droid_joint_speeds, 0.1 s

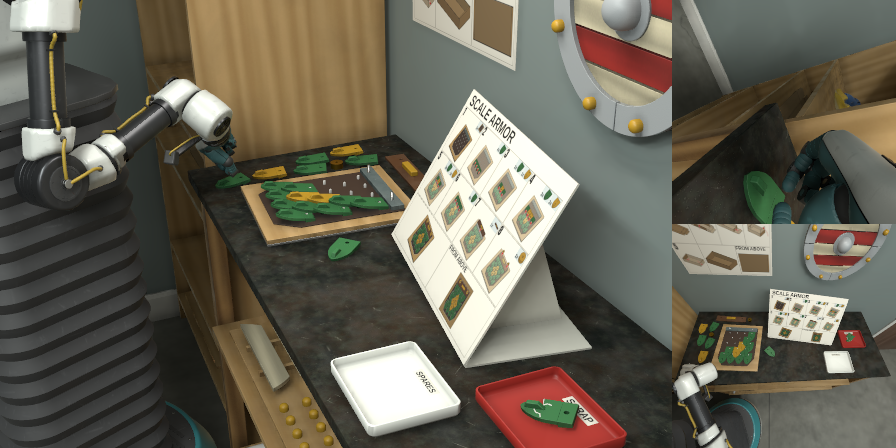R joints -20 9 128 40 -71 -83, 338 -165 32, 49 -5 -87, 19 98 5, 3, tips 17 34 106, 18 60 108, 6 43 74, -10 40 66, -21 39 59. Torso joints 456. Base. Camera -675 -1574 748, 61 66 -44, 72 -69 -4

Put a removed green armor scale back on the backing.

[-0.01, -0.04, 0.00, -0.02, -0.01, -0.02, 0.97, 0.000, 0.000, 0.000, 0.000, 0.000, 0.000, 0.000, 0.000, 0.000, 0.000, 0.000, 0.000, 0.000, 0.000, 0.000, 0.000, 0.000, 0.000, 0.00]
